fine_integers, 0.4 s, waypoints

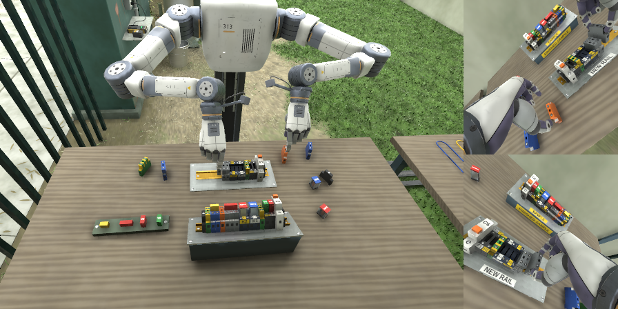R 592 -111 83, 0 1 -100, 100 1 0, 22, tips 15 20 124, 15 70 125, 7 45 63, -10 43 56, -22 42 51. L 522 135 91, 0 0 -100, -98 18 0, 39, tips 15 -9 124, 15 -84 125, 6 -43 74, -10 -40 66, -21 -39 60. Base. Camera 1140 -158 693, -68 11 -72, 11 99 5
59168,-11081,8335,-22121,-22239,-58,2214,1494,2000,12409,1462,6972,12517,677,4456,6272,-1011,4326,5582,-2188,4225,5097,52217,13523,9058,20145,-24060,8,3935,1488,-936,12393,1515,-8420,12493,633,-4322,7379,-958,-4004,6563,-2143,-3924,5984,0,0,0

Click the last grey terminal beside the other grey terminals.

59220,-10584,5835,-22116,-22243,-57,674,1595,3423,12100,1656,5584,12199,679,4465,6275,-1021,4369,5558,-2119,4143,5150,52193,13454,9036,20250,-24015,26,3925,1499,-906,12394,1517,-8439,12494,634,-4323,7390,-960,-3996,6561,-2091,-3907,5907,0,2,-5
